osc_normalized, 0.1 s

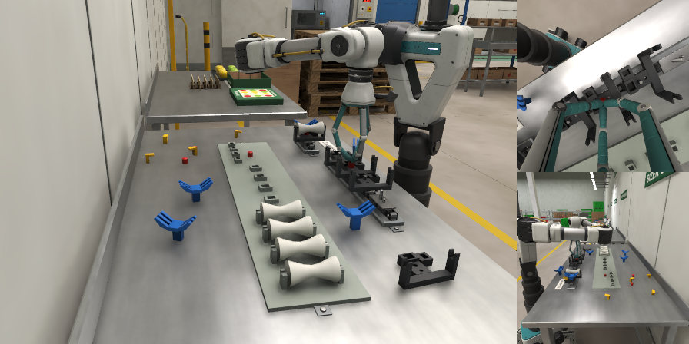R 363 -13 72, 0 1 -100, 100 -7 0, 1, tips 0 -7 199, 6 4 198, -6 4 197. Base. Camera 1278 548 438, -66 -66 -37, -71 70 2

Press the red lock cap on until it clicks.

[0.001, 0.000, 0.030, 0.000, 0.000, 0.000, 1.00, 0.000, 0.000, 0.000, 0.000, 0.000, 0.000, -0.003, 0.004, -0.009, 0.000, 0.000, 0.000]
